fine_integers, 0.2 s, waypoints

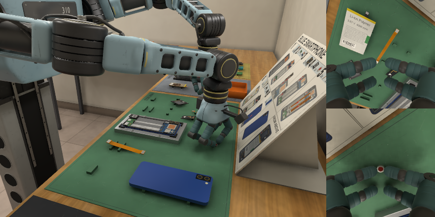R 575 -7 -5, 0 0 -100, -51 -86 0, 9, tips 19 -12 109, 19 13 109, -19 12 109, -19 -13 109. L 520 173 65, 0 0 -100, 50 -86 0, 12, tips 19 14 109, 19 -14 109, -19 -14 109, -19 14 109. Base. Camera 619 -554 349, -28 86 -42, 95 32 2
57471,-691,-530,-30295,8217,-51,876,1859,-1233,10928,1857,1263,10894,-1857,1230,10919,-1857,-1259,10905,51957,17270,6504,-30323,-8165,59,1162,1858,1388,10898,1857,-1394,10909,-1857,-1442,10943,-1857,1382,10914,0,0,0

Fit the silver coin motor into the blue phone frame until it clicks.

57467,-676,-519,-30298,8218,-55,57,1859,-733,10928,1857,763,10894,-1857,730,10919,-1857,-759,10905,51902,19062,6529,-30372,-8178,-38,1207,1858,1465,10959,1857,-1445,10941,-1857,-1433,10952,-1857,1365,10956,2,-3,0
